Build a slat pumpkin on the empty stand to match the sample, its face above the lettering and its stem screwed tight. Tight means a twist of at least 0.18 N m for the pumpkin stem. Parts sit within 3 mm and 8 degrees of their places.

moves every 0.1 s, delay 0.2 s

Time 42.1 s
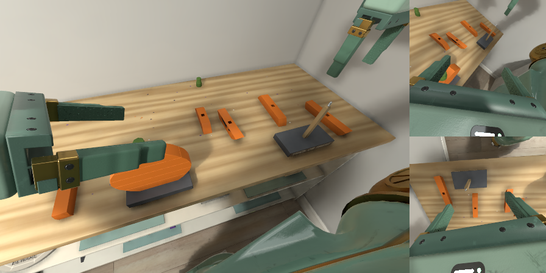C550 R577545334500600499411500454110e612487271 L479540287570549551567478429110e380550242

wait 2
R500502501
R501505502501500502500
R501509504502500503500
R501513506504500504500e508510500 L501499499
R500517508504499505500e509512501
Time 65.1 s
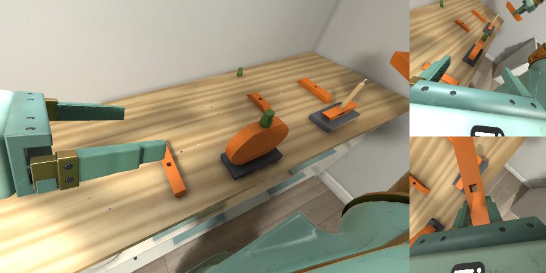C550 R632556340508593535597500478033e631525251 L479540287571549551567478429110e380550242

hold
hold
hold
hold
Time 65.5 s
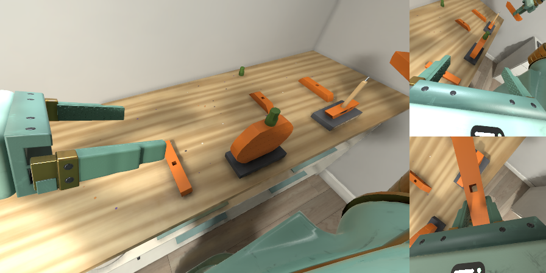C550 R632556340508593535597500478033e631525251 L479540287570549551567478429110e380550242

R499499506500505500500
R499500512500510500500
R497501519500515500500
R496501522500518500500
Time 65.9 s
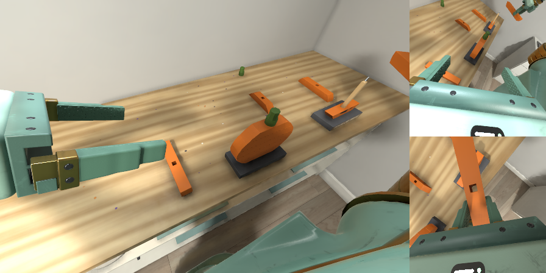C550 R632556342509593534596500473033e631524254 L479540287570549551567478429110e380550242

R496502524500520500500
R497502524501520500500
R497503524501520500500
R496504523500520500500e495505534
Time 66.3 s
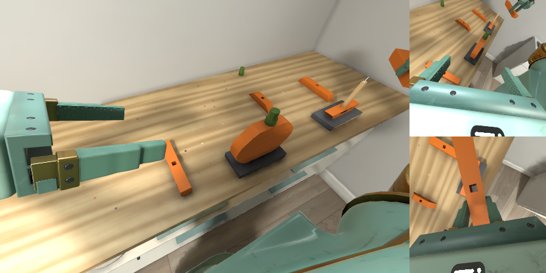C550 R630557351518594530586500449033e631523266 L479540287570549551567478429110e380550242

R496506523500520499500e494508535
R496508522500520499500
R497511520500519500500
R497513517500518500500
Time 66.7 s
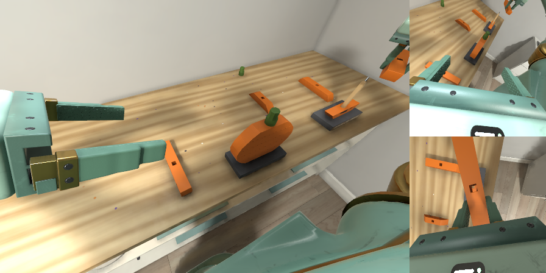C550 R629559360525594525570500429033e629525277 L479540287570549551567478429110e380550242

R498512511500515500500
R499510506500511499500
R500505501
hold
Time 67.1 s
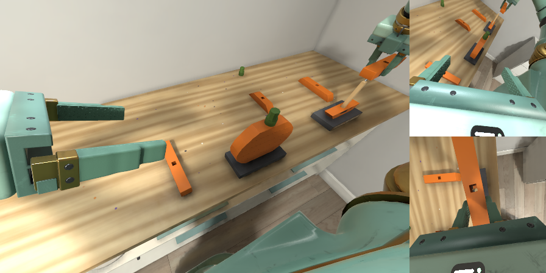C550 R628564367531594517549500413033e626529288 L479540287570549551567478429110e380550242

R500499499501500500500
hold
R500499500500500500500
hold
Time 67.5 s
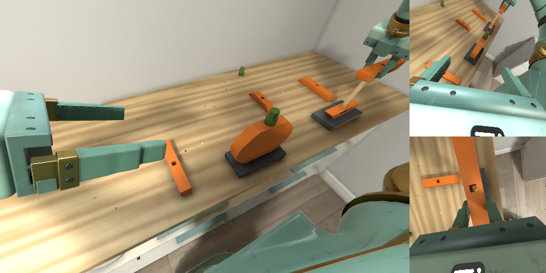C550 R628566367532593516545500411033e626530289 L479540287570549551567478429110e380550242

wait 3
R500499499
hold
hold
R496502500
R494504502
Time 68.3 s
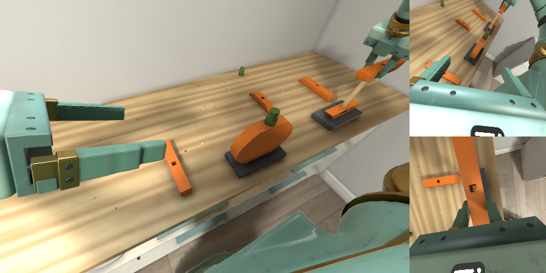C550 R628566367532593516545500411033e626530289 L479540287570549551567478429110e380550242

R495507502
R498509501500500501500
R499509499
R500507499
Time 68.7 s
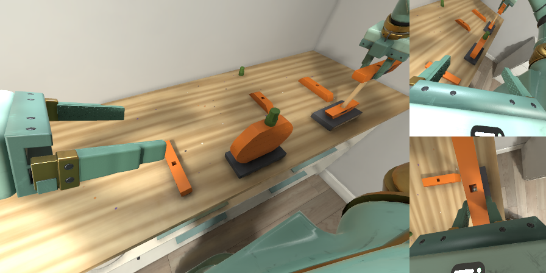C550 R626568368532593516545500411033e625530290 L479540287570549551567478429110e380550242

R500504499
R500501500
hold
hold
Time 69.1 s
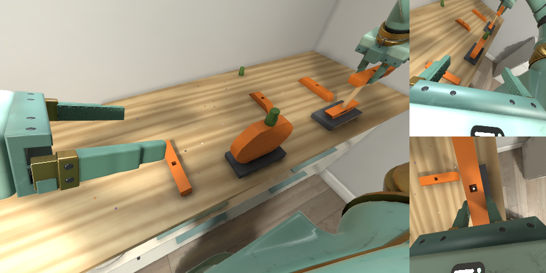C550 R626571368531594516545500411033e626530289 L479540287570549551567478429110e380550242

R500500499
R500504500500500499500
R500508501
R500511501500500499500
R500513500
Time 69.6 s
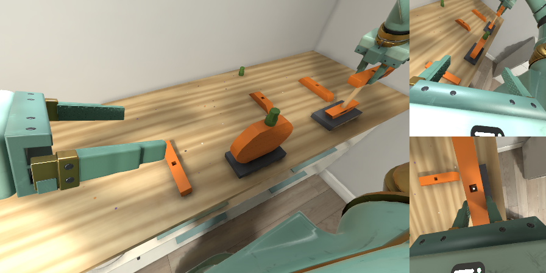C550 R626572368532594516545500411033e625531290 L479540287570549551567478429110e380550242

R500519499
R500526499
R500531500
R500533500
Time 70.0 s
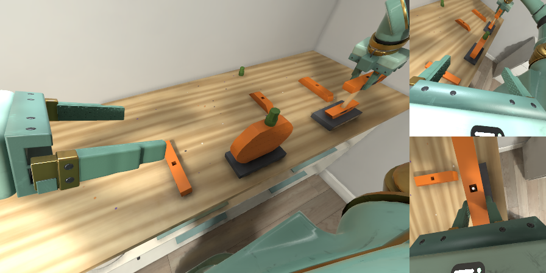C550 R626578368532593516545499411033e626531289 L479540287570549551567478429110e380550242

R500534500
R500533499
R500528499
R500521500
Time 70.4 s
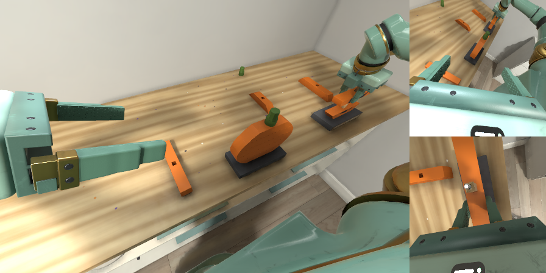C550 R626594368532593516545499411033e626533290 L479540287570549551567478429110e380550242

R500511500
hold
hold
R500500500
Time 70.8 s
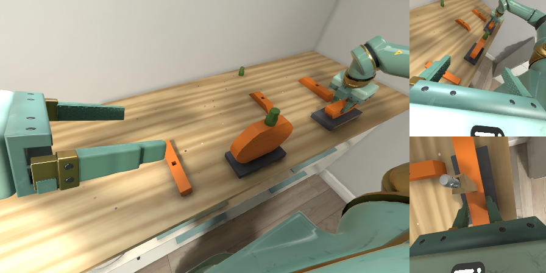C550 R626601368533593516545499411033e625534291 L479540287570549551567478429110e380550242

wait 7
R500500500500500500531 L499500500499500500460
L494501499496497500460
L488501498492494499460
L482502497488491499500
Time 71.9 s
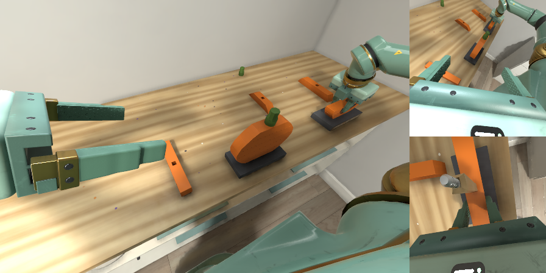C550 R626601368533593515545499411054e625534291 L479540287570550551567477429110e380550241

R500497499 L477503498486490499500
R497486500 L476504498485488499468
R492474501500499500500 L476503498485487499500
R480465505501496500500 L475503497486487499500
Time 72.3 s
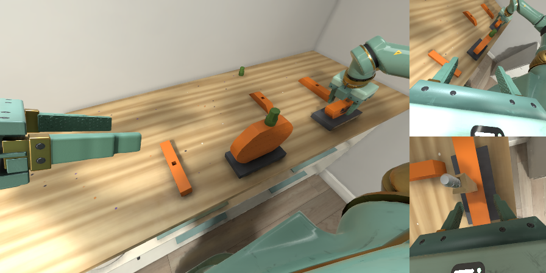C550 R626600368532593515545499411064e625533291 L471541286564558550575465444063e375544234

R468462509501492499500 L475504497486487499500
R457466513503488498500 L475504498486486499500
R452472514504487498500 L475503498486486499500
R448478514506486498500 L476503498487485499500
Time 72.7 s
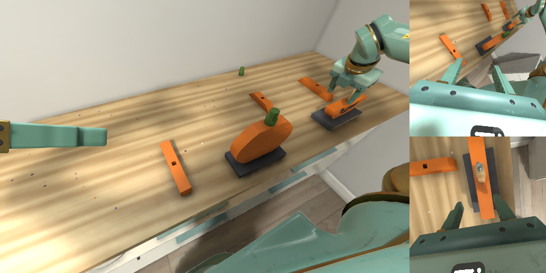C550 R616586371532593519552500415064e624534293 L460543285556567549583454468063e372539227

R445482512509486497500 L476503497488485500500
R444486511511486496500 L475503498488484500500
R444489509511486497500 L475503498489484500500
R447492506511486498500 L478503498490485500500
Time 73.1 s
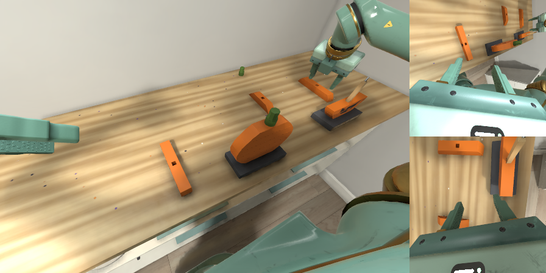C550 R594577377530589535568506427064e620539301 L450545285546575547586450495063e371534220

R450494503510487498500e490506514 L480503497491486500500
R451495501510488499500e489499514 L480502497491486500500
R447495499510487499500e487492516 L478503498491485500500
R444498495509486500500e485486517 L476503498492484500500
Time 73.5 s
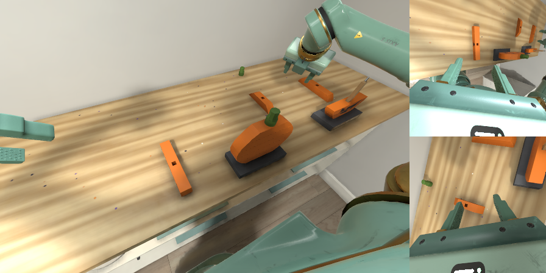C550 R572574379525581553581513443064e615542307 L441546284537582544584451521063e370531216

R443499491508486500500e485483517 L475503497492483501500
R443500486506486501500e481485518 L475502497492482501500
R444502482503485501500e480487518 L476503497492482501500
R444505479500485501500e477489519 L476503498493482501500
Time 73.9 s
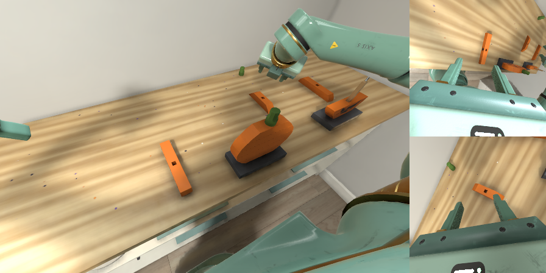C550 R549573376513573567590519462064e608536314 L431547283526587542576455546063e370528211

R446506475498485500500 L475503498494482501500
R448507471496485499500 L475502497494481501500
R450508467494485499500 L475503497495481501500
R452509464492486498500 L475502498495481502500
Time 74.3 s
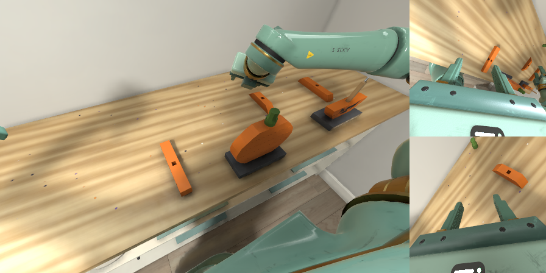C550 R528575369500572569596520479064e600533321 L421549283516591539563460566063e370527209

R455510461490486497500 L475502497496481502500
R457511459488485495500 L475502497497481502500
R460511456488485494500e460494514 L475503497497481502500
R462512454488485494500 L476502498497481503500
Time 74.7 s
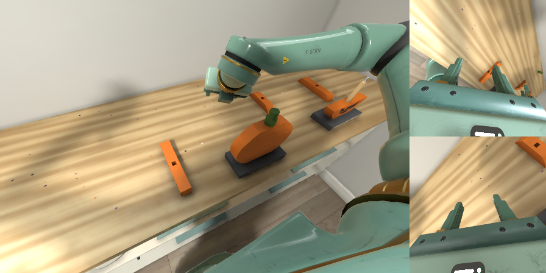C550 R506580352489581558599514500064e582532330 L409550282503594535540467586063e370525205

R464512453489486494500 L476502497498480503500
R467513452490486493500 L476502497499481503500
R469514451491485493500 L475502497500481503500
R471515450492485494500 L478501498500483503500
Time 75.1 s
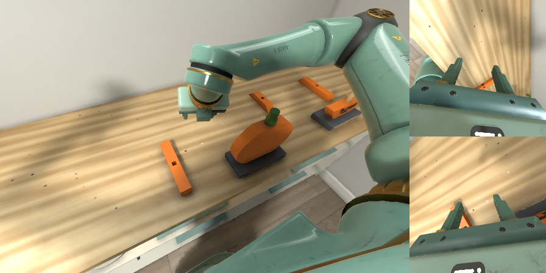C550 R491585333486590542598506519064e564531335 L399551281490595531515471594063e370524204

R473516451494486495500 L483501498500487502500
R477516457496487497500 L490501498500492501500
R483515468498490498500 L495500499500496501500
R491511480499494499500
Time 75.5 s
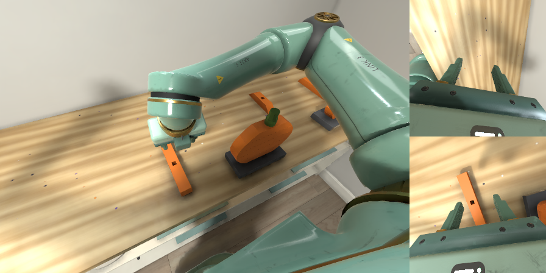C550 R479591312487594530592500538064e545534335 L391552280481594528495471596063e370524203

R497506491499497500500 L501499500
hold
R500500500
hold
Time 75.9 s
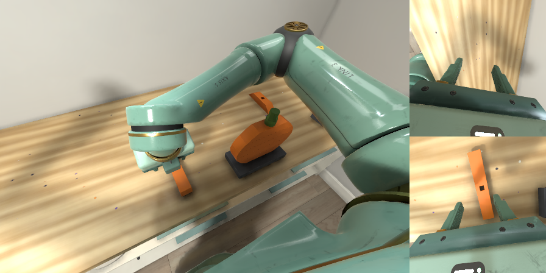C550 R475595305486595528589499546064e540536334 L390552280480594527493471596063e370524203

hold
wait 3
Re500495500
Re499486499
Re498479498
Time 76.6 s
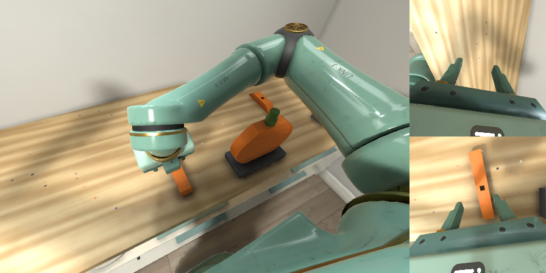C550 R475595305486595528589500546064e540536334 L390552280480594527494471596063e370524203

Re498479498
hold
hold
hold
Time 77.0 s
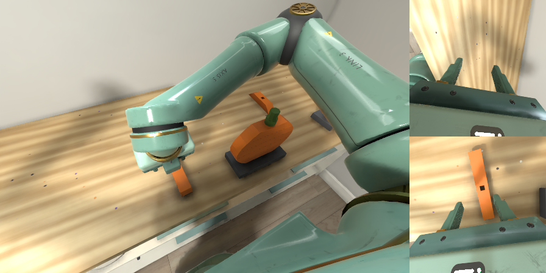C550 R476595305486595528589500546064e539528333 L390552280480594527494471596063e370523203

hold
hold
R507509502
R513521503
R511533503500499501500
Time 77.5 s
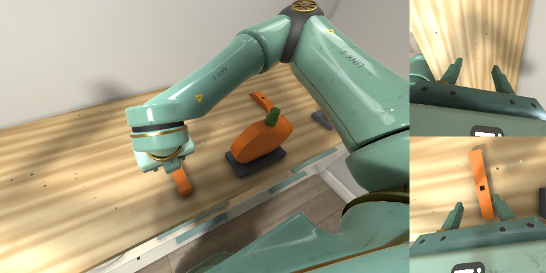C550 R476596306486595528589500546064e540529334 L390552280480594527494471595063e370523203

R506539502
R502535500
R500525499
R500512500
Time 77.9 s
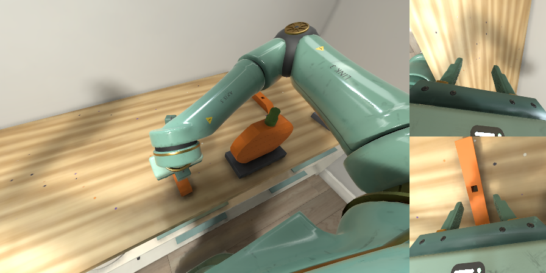C550 R479611306485595527589500546064e542538335 L390552280480594527494471596063e370523203

hold
hold
hold
R500500499500500500460
R500500499500500500460
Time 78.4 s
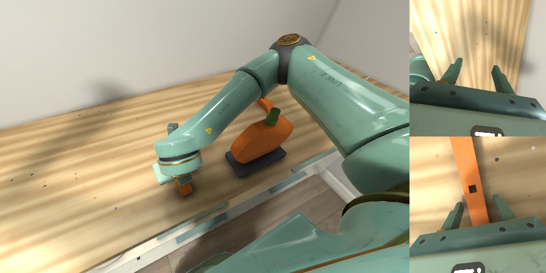C550 R479614306485595527589500546064e542540335 L390551280480594527494471595063e370523203

R501500499500500500460
R501499500500500500490
R501492501500500500490
R501480503500500500490
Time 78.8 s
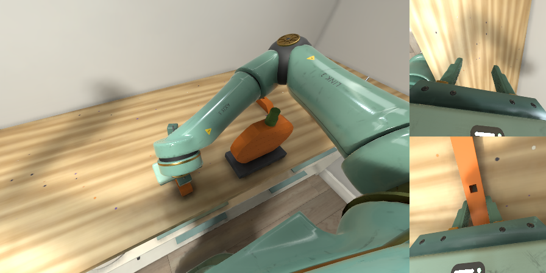C550 R479614306485595527589500546033e542540335 L390552280480594527494471596063e370523203

R502468509500498500500
R504458517500494500500e522469500
R505454524501490500500
R506454528501487500500
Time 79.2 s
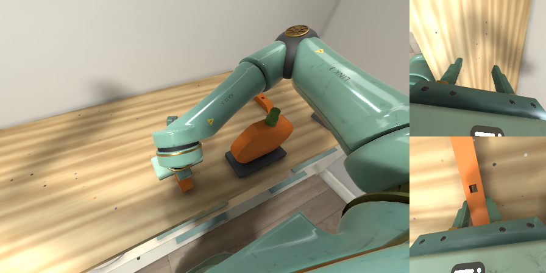C550 R480605309485595527588500548033e547532335 L390552280480594527494471595063e370523203

R506457531500487500500
R507458533500487500500
R507460535500487500500
R508462537501486500500
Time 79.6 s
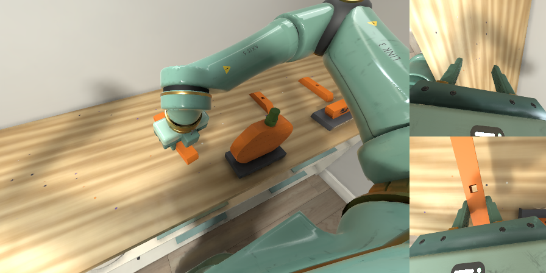C550 R482587321480595524577500563033e562522334 L390552280480594527494471595063e370524203

R508464539501486500500
R509466541501487500500
R510469542500487500500
R510473543501487500500
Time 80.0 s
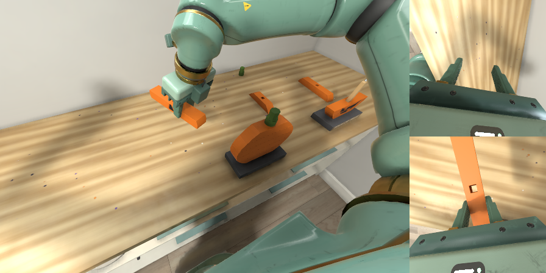C550 R485571337476595519563500577033e572517331 L390552280480594527494471595063e370524203

R509480539501489500500
R507488531501491500500
R504495519501494500500
R502499508
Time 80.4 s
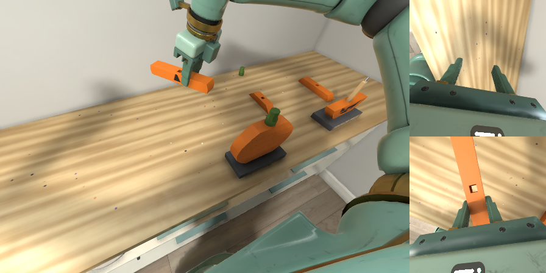C550 R489562352473595515551501586033e574516330 L390552280480594527494471595063e370524203

hold
hold
hold
B501497497
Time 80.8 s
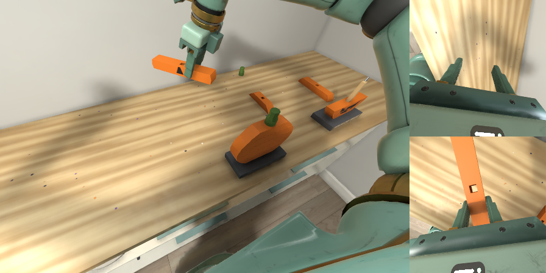C550 R490561358472595514546500589033e574516330 L390552280480594527494471595063e370524203

B502489488
B505478475
B507466461
R503500502 B508455450
B509446440
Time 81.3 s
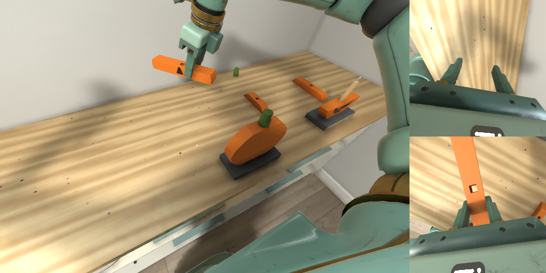C550 R490561358473595515546499589033e575516330 L390552280480594528494471595063e371524204

B510440433
B511436427
B511434425
B511434426
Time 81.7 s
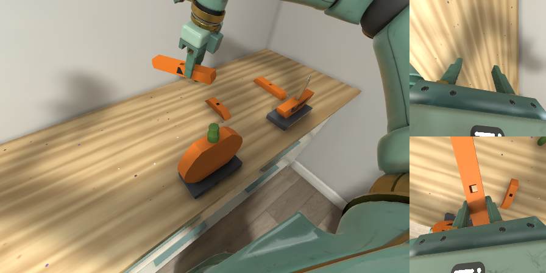C550 R490561358472595515546500589033e575516330 L390552280480594527494471595063e370524203

B511437430
B510442436
B509450444
L499500498501500500500 B508460455
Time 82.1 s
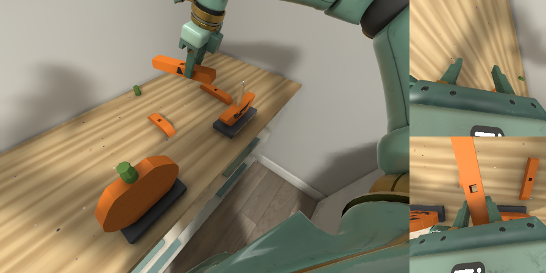C550 R490561358472595514546500589033e574516329 L390552280480594527494471596063e370523203

B506471468
L498500497 B503483482
hold
hold
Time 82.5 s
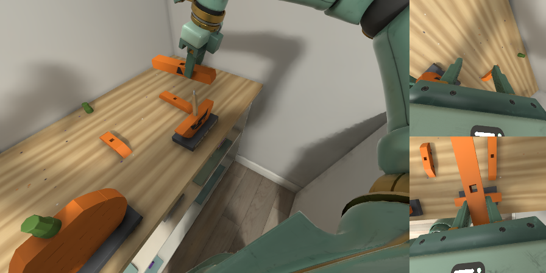C550 R489561358472595514546500589033e574516329 L390552280479594527494471595063e369524202

hold
hold
hold
hold
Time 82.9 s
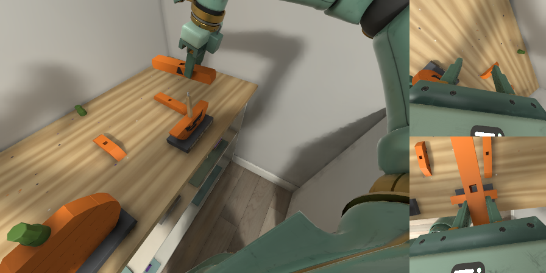C550 R490561358472595515546500589033e575516330 L390552280480594528494471595063e370524203

hold
hold
hold
R500499500500495500500
